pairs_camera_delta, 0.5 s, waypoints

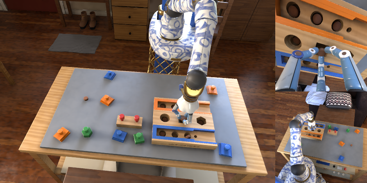R 213 122 919, -1 66 75, 95 24 -20, 20, tips 0 -17 147, 17 10 147, -15 9 147. Base. Camera 843, 1 -65 -76

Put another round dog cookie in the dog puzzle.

position x=+0 y=+0 z=+0 rotation rx=+0.1 ry=+0.0 rz=+0.0 grip=+15 thumb thumb_x=+0 thumb_y=-8 thumb_z=+0 index index_x=+6 index_y=+4 index_z=+0 middle middle_x=-7 middle_y=+4 middle_z=+0 | base forward=+0 left=+0 turn_left=+0.0
